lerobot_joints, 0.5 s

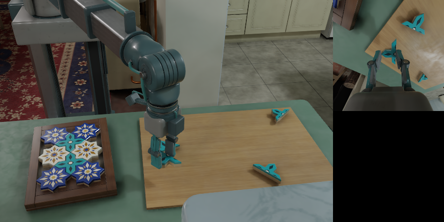R joints -25 90 172 169 0 -89 -19, 779 334 83, 0 0 -100, -69 73 0, 38. Torso joints 545. Camera 1363 269 637, -80 10 -59, 13 99 0
{"j1.pos": -24.6, "j2.pos": 89.7, "j3.pos": 172.4, "j4.pos": 168.9, "j5.pos": 0.1, "j6.pos": -89.4, "j7.pos": -18.9, "grip.pos": 39, "t1.pos": 545.0}

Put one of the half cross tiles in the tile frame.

{"j1.pos": -18.3, "j2.pos": 89.5, "j3.pos": 134.5, "j4.pos": 131.1, "j5.pos": -0.1, "j6.pos": -89.3, "j7.pos": -1.1, "grip.pos": 29, "t1.pos": 545.0}
